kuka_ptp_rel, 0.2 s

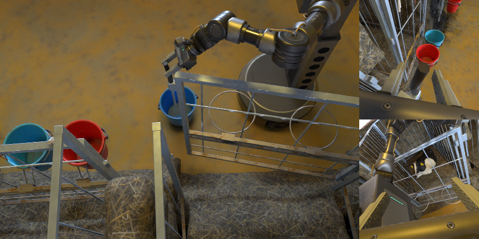R joints 99 42 -26 134 -63 32 -29, 314 -91 1566, 2 91 -41, 94 -15 -30, 110. L joints 124 50 -123 97 -52 -26 -46, 703 446 1351, 79 22 -58, 14 -98 -17, 48. Torso joints 937. Camera 615 1138 2560, 4 -37 -93, -100 6 -7

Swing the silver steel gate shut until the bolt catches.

R: PTP_REL {A1 -0.07, A2 -0.03, A3 -0.10, A4 -0.13, A5 -0.06, A6 -0.03, A7 -0.21}
L: PTP_REL {A1 -0.19, A2 -0.17, A3 0.00, A4 -0.16, A5 0.02, A6 0.04, A7 0.04}
L: GRIP(7.7)
